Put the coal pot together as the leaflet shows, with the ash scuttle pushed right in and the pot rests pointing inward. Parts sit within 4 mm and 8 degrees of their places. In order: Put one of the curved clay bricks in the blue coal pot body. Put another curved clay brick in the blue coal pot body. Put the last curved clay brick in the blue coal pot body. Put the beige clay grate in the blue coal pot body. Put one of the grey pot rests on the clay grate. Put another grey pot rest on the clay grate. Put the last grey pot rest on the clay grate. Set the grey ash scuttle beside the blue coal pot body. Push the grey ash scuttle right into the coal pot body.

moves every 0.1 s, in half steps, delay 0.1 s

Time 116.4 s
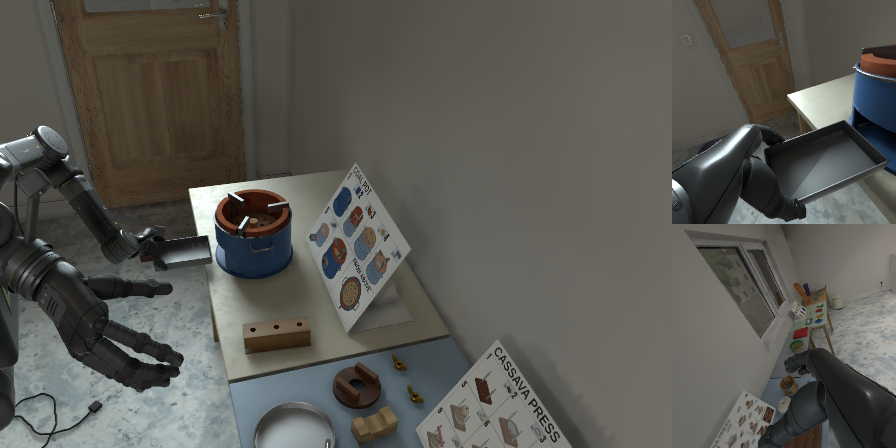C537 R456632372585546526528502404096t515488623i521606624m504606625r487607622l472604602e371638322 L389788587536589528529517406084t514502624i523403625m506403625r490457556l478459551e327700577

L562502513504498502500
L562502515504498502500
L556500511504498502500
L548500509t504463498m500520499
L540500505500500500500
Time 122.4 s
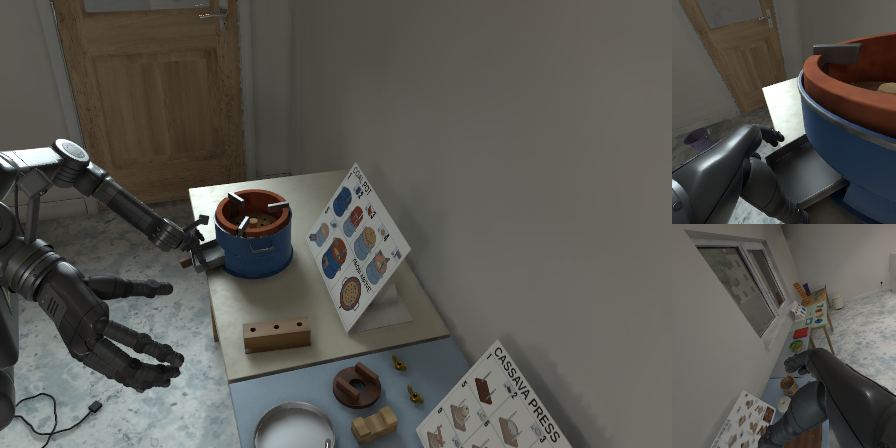C537 R456632372585546526528502404096t515488623i521606624m504606625r487607622l472604602e371638322 L415792594539591516530504405096t515512623i523394624m506394625r490459566l479461560e340706573

L458500487
L428500478
L411500474
L400504484
L404508502498500500500
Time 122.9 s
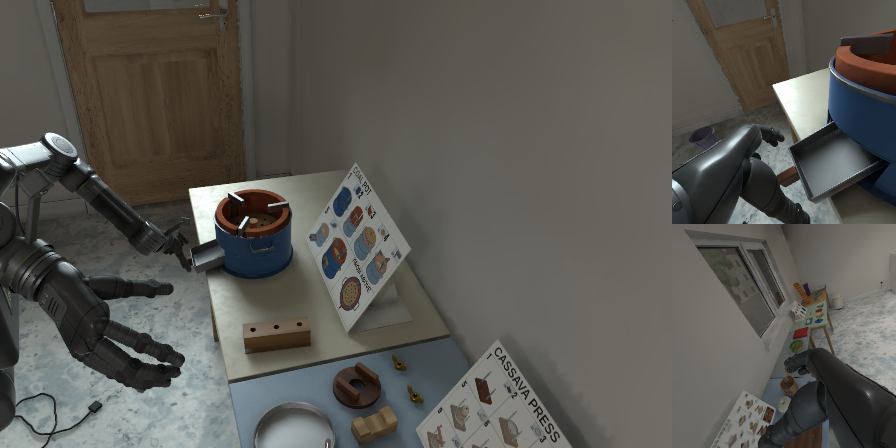C537 R456632372585546526528502404096t515488623i521606624m504606625r487607622l472604602e371638322 L398792590539591516530504405096t515512623i523394624m506394625r490459566l479461560e329702576

L427516536
L453520563e472480507
L481518566
L499512550
L515506528
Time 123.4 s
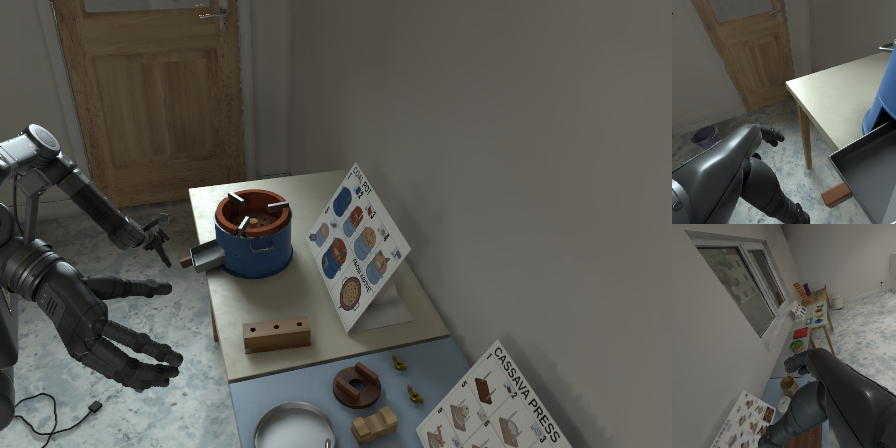C537 R456632372585546526528502404096t515488623i521606624m504606625r487607622l472604602e371638322 L387796601539591515530503405096t515512623i523394624m506394625r490459566l479461560e322699577

L524500515
L528492509
L528488507
L526484507
L526484507
